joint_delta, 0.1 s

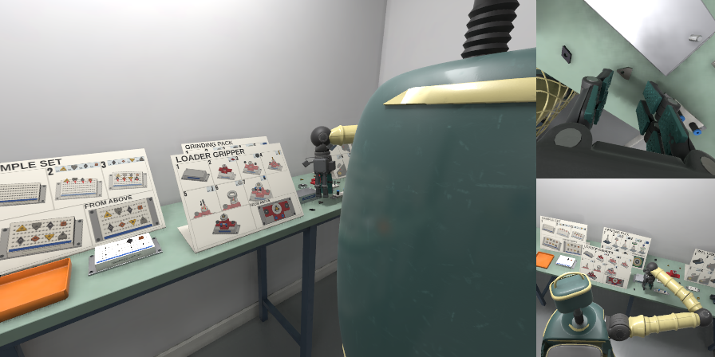R joints 150 85 29 127 96 92 31, 497 -461 934, -10 -1 -99, 16 -99 0, 45. Torso joints 603. Base. Camera 35 418 1276, 64 -72 -28, -75 -66 -2

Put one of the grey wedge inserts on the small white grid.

R492498495505493489500493 B500500500
